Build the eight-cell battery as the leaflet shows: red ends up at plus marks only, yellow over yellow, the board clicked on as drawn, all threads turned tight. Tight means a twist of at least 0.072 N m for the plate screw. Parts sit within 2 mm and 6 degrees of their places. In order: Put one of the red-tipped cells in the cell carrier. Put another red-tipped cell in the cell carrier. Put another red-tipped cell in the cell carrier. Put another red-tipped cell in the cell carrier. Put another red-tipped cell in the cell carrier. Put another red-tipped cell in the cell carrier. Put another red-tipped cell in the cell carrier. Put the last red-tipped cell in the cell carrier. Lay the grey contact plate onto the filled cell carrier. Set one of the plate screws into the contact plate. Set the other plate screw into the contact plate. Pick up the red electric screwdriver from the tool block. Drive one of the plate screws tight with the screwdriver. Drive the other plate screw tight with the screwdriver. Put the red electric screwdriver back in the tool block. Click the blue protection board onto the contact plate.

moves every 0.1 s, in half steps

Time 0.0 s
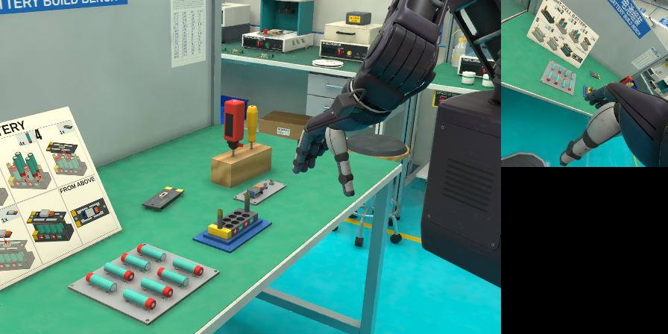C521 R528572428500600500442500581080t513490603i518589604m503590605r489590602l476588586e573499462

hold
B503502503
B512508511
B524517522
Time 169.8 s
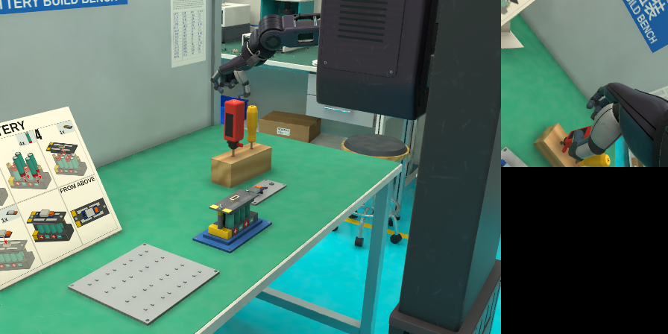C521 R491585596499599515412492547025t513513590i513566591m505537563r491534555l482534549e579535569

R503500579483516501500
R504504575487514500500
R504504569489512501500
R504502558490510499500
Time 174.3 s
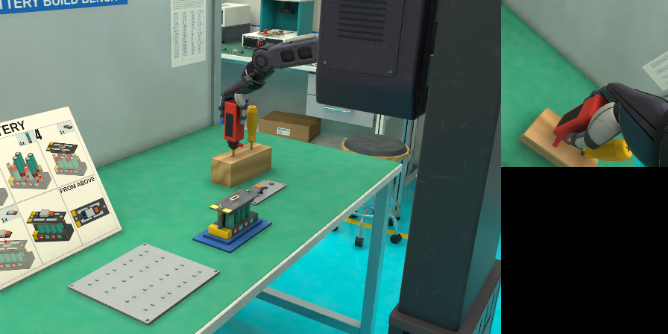C521 R492607619500600501420500560039t513513605i518564605m504564605r490563603l477565592e563544567

Rt505548477i499475492m500488496r500493498
Rt505545478i499474492m500487496
Rt504546477i500471490m500484495l500497500
Rt504545477
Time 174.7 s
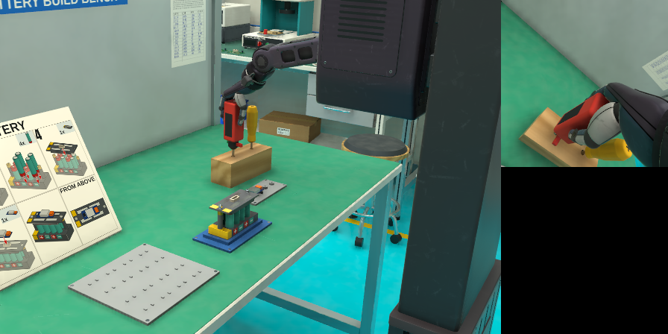C521 R493607619500600501420500560035t515516604i517564605m503564605r489563602l477561592e563544567

hold
hold
R501494498
R499488496
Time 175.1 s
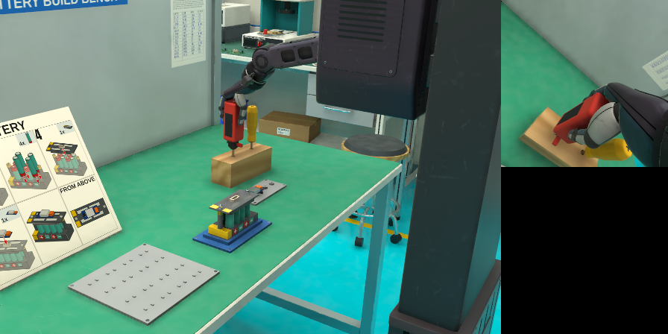C521 R493607619501600500420500560035t515516605i519564606m503564605r489563602l477559592e563544567

R499472496
R499454496
R501438496
R501428496
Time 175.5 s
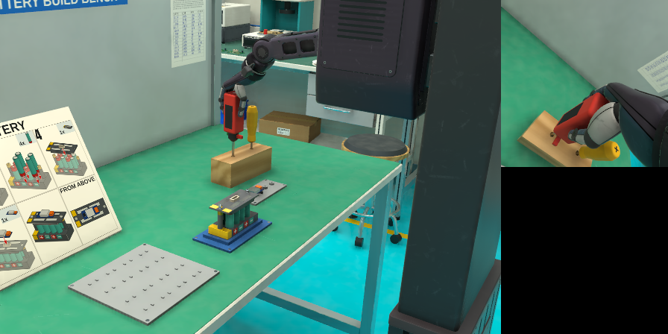C521 R492601619500600501420500560035t514516605i519564606m503564605r489563602l477559592e566540568

R499426496
R501432496t502546476r501493499
R501448496
R501464498
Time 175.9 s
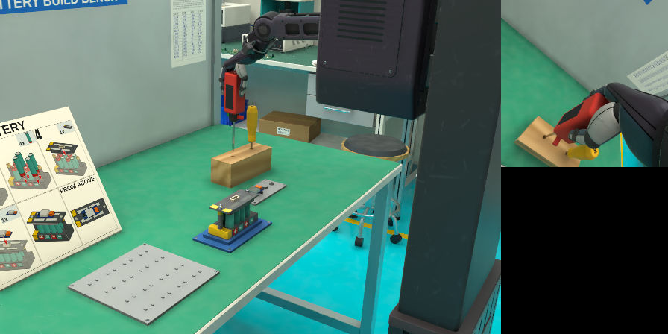C521 R493588618500600501420500560035t514516605i519564606m503564605r489563602l477559592e568535570

R499480496
hold
hold
hold
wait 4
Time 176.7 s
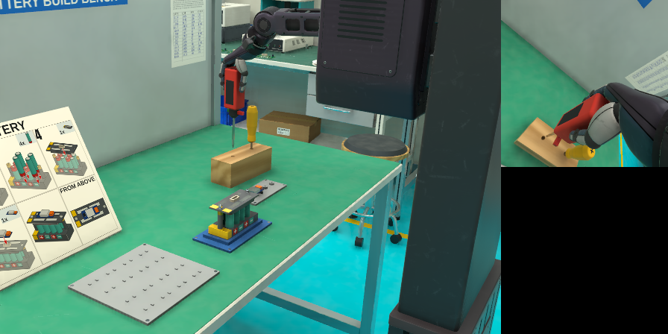C521 R493585618500600501420500560035t512516605i520564606m503564605r489564602l477559592e569535570

R503494484500498500500
R505494468500494500500
R510496444500488500500
R512496426500484500500
